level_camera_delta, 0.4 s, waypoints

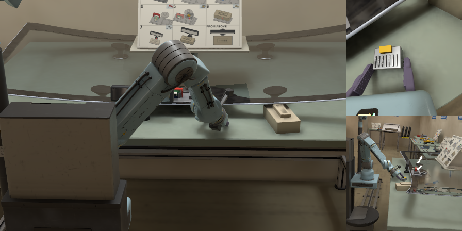R 167 766 1802, 38 59 71, 89 -1 -46, 68. Base. Camera 1632, -1 38 93, 100 1 0

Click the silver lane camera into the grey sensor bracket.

R505486511455511527500 B500500500
